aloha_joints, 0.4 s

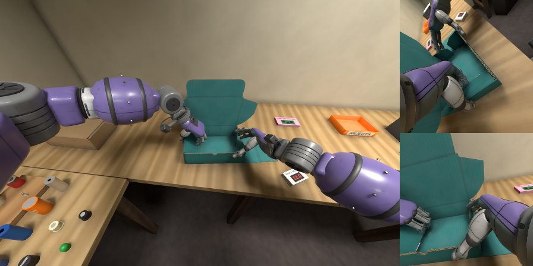R joints 49 61 -45 123 28 -41 97, 499 -146 65, 21 67 -71, 95 -31 0, 96, tips 15 -16 121, 25 110 122, 3 111 123, -12 104 121. L joints 111 30 -102 90 91 -53 -32, 524 38 45, 15 25 -96, -4 97 25, 46, tips 15 -16 124, 21 -76 125, 4 -79 125, -13 -73 122. Torso joints 439. Base. Head 0 46. Camera 163 0 474, 69 0 -72, 0 -100 0
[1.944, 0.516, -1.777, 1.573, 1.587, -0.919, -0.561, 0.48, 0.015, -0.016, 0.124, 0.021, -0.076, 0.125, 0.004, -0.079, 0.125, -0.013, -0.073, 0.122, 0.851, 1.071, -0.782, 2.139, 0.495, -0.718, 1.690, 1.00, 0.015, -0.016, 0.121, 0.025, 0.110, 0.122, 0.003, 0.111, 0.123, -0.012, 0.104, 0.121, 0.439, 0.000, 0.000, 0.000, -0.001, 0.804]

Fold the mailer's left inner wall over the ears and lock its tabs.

[1.902, 0.654, -1.783, 1.747, 1.343, -0.707, -0.509, 0.33, 0.015, -0.025, 0.123, 0.021, -0.069, 0.124, 0.004, -0.073, 0.124, -0.013, -0.070, 0.122, 0.858, 1.067, -0.790, 2.129, 0.513, -0.721, 1.684, 1.00, 0.015, -0.015, 0.121, 0.022, 0.108, 0.123, 0.004, 0.110, 0.123, -0.012, 0.104, 0.121, 0.439, 0.000, 0.000, 0.000, 0.000, 0.804]
